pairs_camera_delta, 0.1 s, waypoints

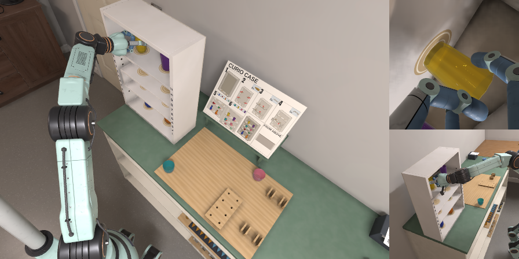R -249 -381 1010, 59 -31 75, 32 -76 -56, 46, tips 0 28 102, 30 14 147, -28 12 146. Base. Camera 1071, 7 -57 -82

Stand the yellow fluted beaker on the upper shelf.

position x=+0 y=+0 z=+0 rotation rx=-0.1 ry=+0.0 rz=+0.0 grip=-15 thumb thumb_x=+0 thumb_y=+0 thumb_z=-2 index index_x=-13 index_y=-2 index_z=-4 middle middle_x=+12 middle_y=-2 middle_z=-4 | base forward=+0 left=+0 turn_left=+0.0
